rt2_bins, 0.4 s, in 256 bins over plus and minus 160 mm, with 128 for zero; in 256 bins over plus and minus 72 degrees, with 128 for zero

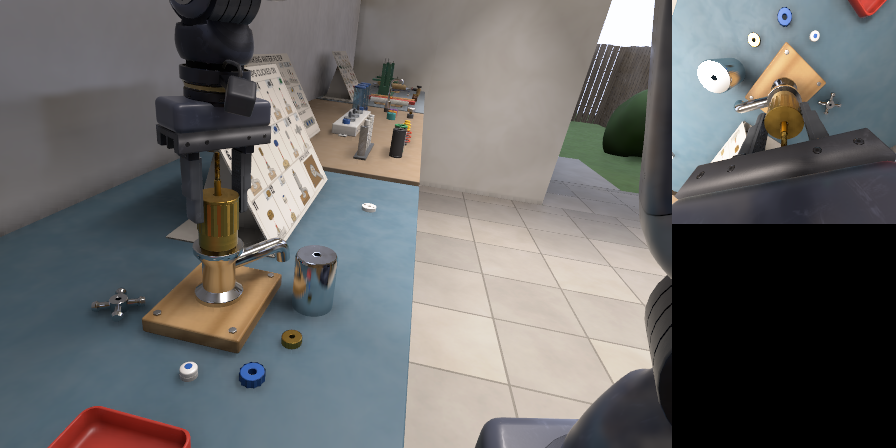R 444 -270 1003, 0 0 -100, 74 68 0, 47. Camera 353 172 1194, -10 -90 -42, -99 6 11

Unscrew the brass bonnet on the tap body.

0 128 128 128 128 128 128 112
